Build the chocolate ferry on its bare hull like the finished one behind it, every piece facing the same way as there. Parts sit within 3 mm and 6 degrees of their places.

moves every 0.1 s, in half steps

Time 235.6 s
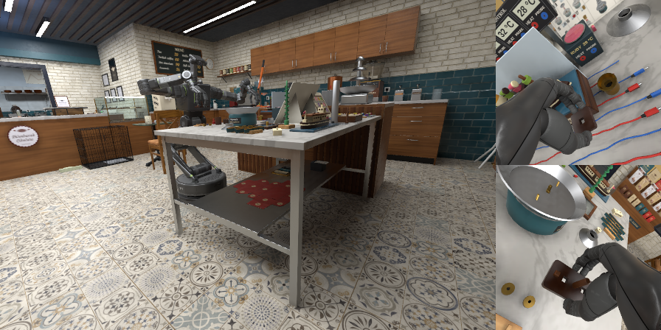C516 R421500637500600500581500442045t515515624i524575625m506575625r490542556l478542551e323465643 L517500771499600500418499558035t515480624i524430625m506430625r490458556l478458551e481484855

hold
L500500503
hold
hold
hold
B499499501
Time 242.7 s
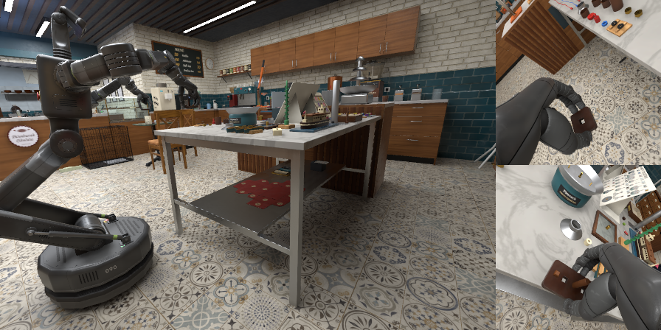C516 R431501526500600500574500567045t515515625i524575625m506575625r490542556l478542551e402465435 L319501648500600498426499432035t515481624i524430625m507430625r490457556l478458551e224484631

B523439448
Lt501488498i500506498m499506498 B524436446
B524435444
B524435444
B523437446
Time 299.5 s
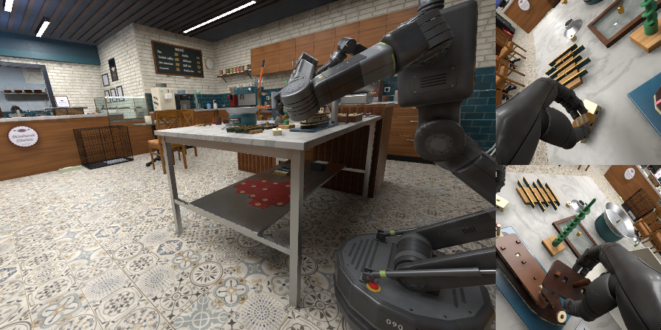C516 R604485551500600500405500531045t515515624i524575625m506576625r490542556l478542551e699460566 L544517494500600500576500434012t515470624i523442625m506442625r490457555l478459551e541503409

hold
hold
hold
hold
hold
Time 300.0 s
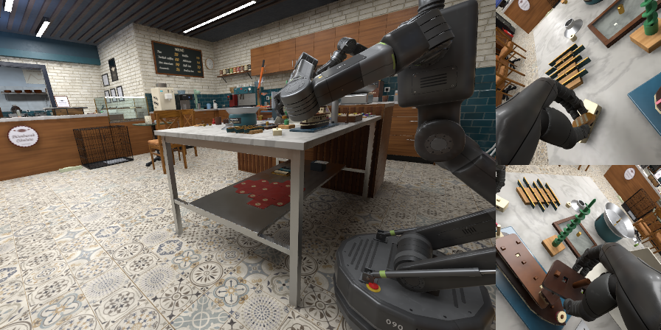C516 R604485551500600500405500531045t515515624i524575625m506576625r490542556l478542551e700460566 L544517494500600500575500434012t515470624i523442625m506442625r490457555l478459551e541503409

hold
hold
L513490504
L527482512500498500500
L550466529
L571456541500496500500e503454578
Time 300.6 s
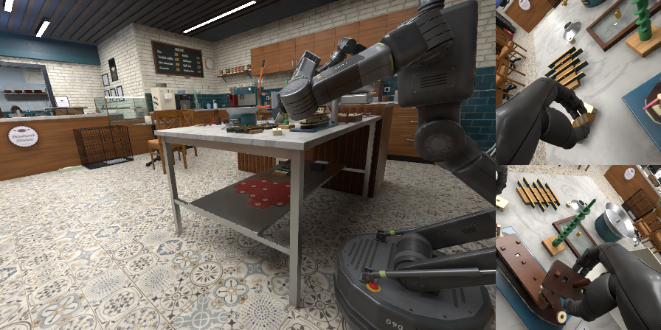C516 R604485551500600500405500531045t515515624i524575625m506576625r490542556l478542551e700460566 L548514497500600500576500435012t515470624i523442625m506442625r490457555l478459551e542502415

L594450555500496500500i500505499m500504499e498418591
L603450561500494500500e504392596
L610462565500496500500e518388599
L607476562500496500500e531392594
L590502551500496500500e535418576
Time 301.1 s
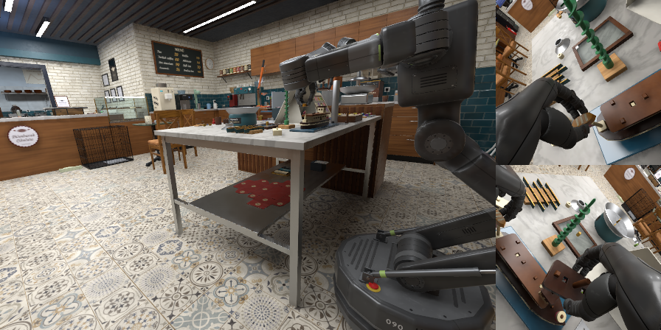C516 R604485551500600500405500531045t515515624i524575625m506576625r490542556l478542551e700459566 L573505513500600499578500438012t515469624i524442626m506442625r490457555l478459551e545478439

L568520539500496500500e532442556
L538532521e519464529
L517530505e507474510
L503516497e499488499
L500504497e499496499
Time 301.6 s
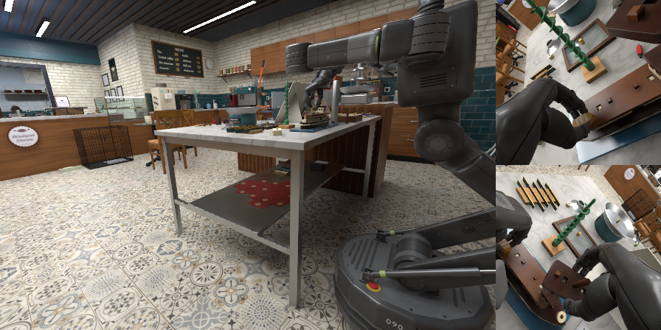C516 R604485551500600500405500531045t515515624i524575625m506576625r490542556l478542551e699459566 L583511519499600499580500440012t515469624i524442626m506442625r490457555l478459551e549468446

hold
hold
hold
L501500496501498501500
L501504493504498504500
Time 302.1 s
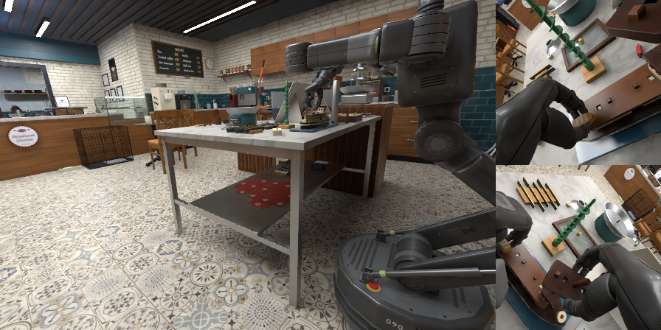C516 R604485551500600500405500531045t515515624i524575625m506576625r490542556l478542551e699460566 L582511519499600499580500440012t515469624i524442626m506442625r490457555l478459551e549468446

L501508493504496504500
L501508496
L501508496
L500508497
L500508497
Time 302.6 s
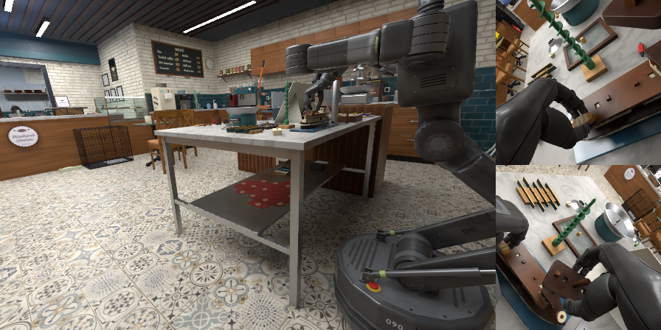C516 R604485551500600500405500531045t515515624i524575625m506576625r490542556l478542551e699460566 L583513518497600501581503441012t515469624i524442626m506442625r490457555l478459551e549470446

L500508497
L500508497
hold
hold
Lt502491497
L501496499t501496499i500502499m500502499
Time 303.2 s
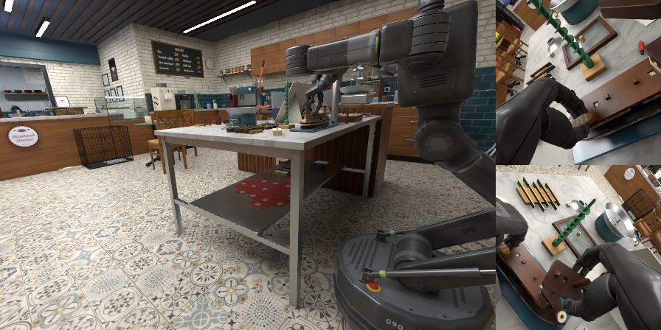C516 R604485551500600500405500531045t515515624i524575625m506576625r490542556l478542551e699460566 L583515518497600501581503441012t515469624i524442626m506442625r490457555l478459551e549470446

Lt500501500i500499500m500499500
hold
Lt500501500i500498500m500498500
L500496497t500502500i500498500m500498500
L500488497t500504500i500496500m500496500
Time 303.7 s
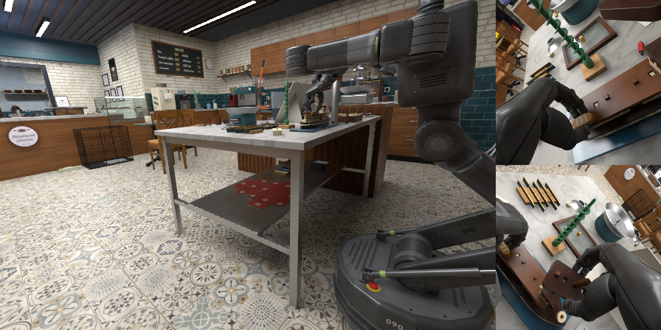C516 R604485551500600500405500531045t515515624i524575625m506576625r490542556l478542551e699460566 L583515519497600501581503441017t515472624i524440626m506439626r490457555l478459551e549470446

L499478496t500506500i500491500m500491500r500502504l500500503
L497462494500496500500t500504500r500501503l500501503e499462499
L487454490500490500500t500501500m500495500r500502507l501502506e498438493
L457458475501482499500r500501504l500501504e485426469
L423474459501476499500l500500503e470450445
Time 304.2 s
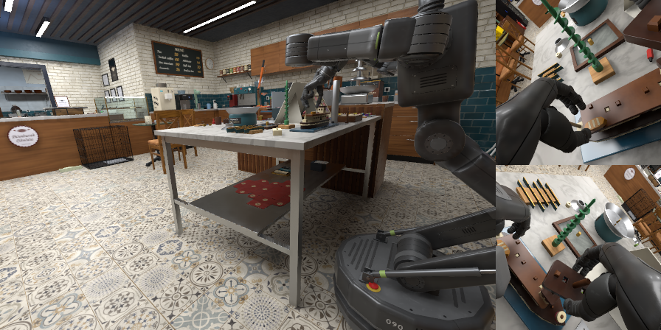C516 R604485551500600500405500531045t515515624i524575625m506576625r490542556l478542551e700459566 L580507517498600501584503446030t515476624i524431626m506431626r490460562l478460556e548460444

L399502446500472497500r500500502l500500502e458488431
L390524444500470497500
L387538444499468499500r500500502
L392538445499468499500r500500502l501500501
L395536445500468500500e474520435
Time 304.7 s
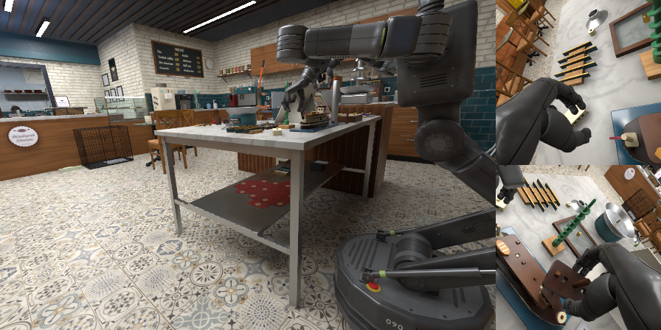C516 R604485551500600500405500531045t515515624i524575625m506576625r490542556l478542551e700460566 L553512503499600501595501470030t515476624i524431626m506430626r490460565l479460559e538462426

L399538446500470500500l500501501e478518437
L415542456500474500500
L439544468501480499500
L466540481500486500500
L484530490
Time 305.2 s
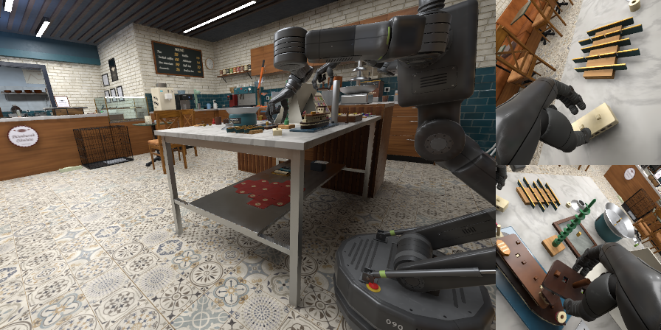C516 R604485551500600500405500531045t515515624i524575625m506576625r490542556l478542551e700459566 L535523493500600501599500490030t515476624i524431626m506430626r490460566l478461560e535468415

L497514497
L500506497
hold
hold
hold
L504508499t500505500i499494500m500495500
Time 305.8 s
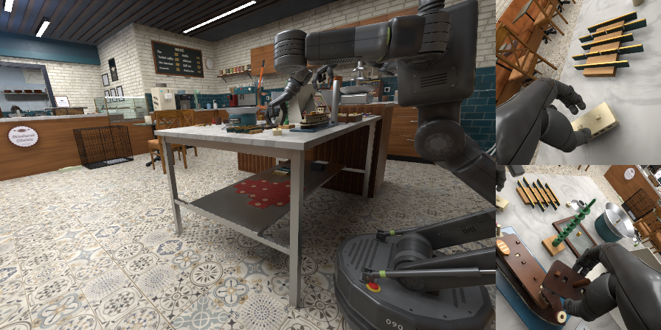C516 R604485551500600500405500531045t515515624i524575625m506576625r490542556l478542551e700459566 L534525493500600500600500490030t515476624i524431626m506430626r490460566l478461560e535469415

L507518498500498500500t500511500i499489500m500489500
Rt501512499i499494500 L507530498i500490500
L503532497
Rm501494498 L503528497
L500518497i500499500e500504503
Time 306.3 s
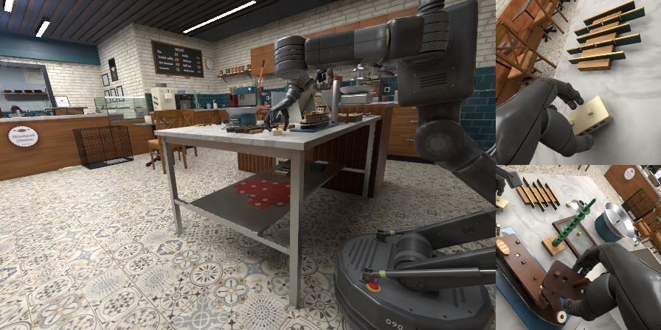C516 R604485551500600500405500531045t515515624i523575626m506576625r490542556l478542551e700459566 L535532493500600500600500491052t515486624i524420626m506420626r490460566l478461560e535473416

L501508499
L500502497
hold
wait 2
Lt500495500i500505500m500506500
hold
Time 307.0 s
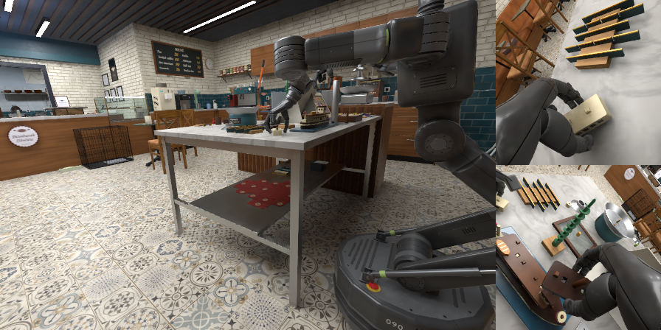C516 R604485551500600500405500531045t515515624i524575626m507575625r490542556l478542551e700460566 L535533493500600500600500491050t515486624i524420626m506421626r490460566l478461560e535473416

Lt500495500i500505500m500506500
Lt500496500i500506500m500506500
Lt500496500i500506500m500501500
Lt500496500i500506499
Lt500499500i500502500m500502499
